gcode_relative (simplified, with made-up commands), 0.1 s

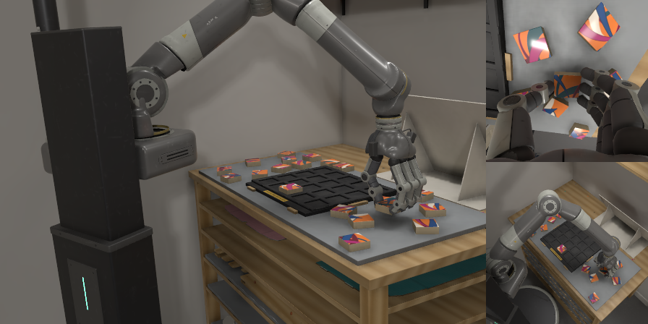R 382 -495 62, 0 -3 -100, -25 -97 3, 46, tips 0 -35 176, 30 33 178, 0 34 178, -30 33 178. Base. Camera -777 -997 482, 75 62 -24, 62 -78 -6

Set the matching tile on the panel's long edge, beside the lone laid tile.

G91 G1 X4.3 Y23.5 Z7.5 A-0.2 B0.1 C4.8 S31.2
